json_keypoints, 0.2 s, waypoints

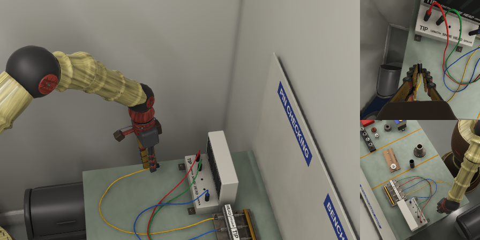R 600 267 68, 7 -12 -99, 13 -98 13, 12. Camera 355 -683 1400, 22 62 -75, 95 -31 3
{"arm": {"points": [591.4, 282.0, 186.4, 597.6, 282.9, 65.5, 601.8, 251.1, 69.8]}}

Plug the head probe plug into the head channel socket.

{"arm": {"points": [597.4, 294.0, 202.8, 601.0, 274.7, 84.0, 606.2, 255.6, 89.0]}}
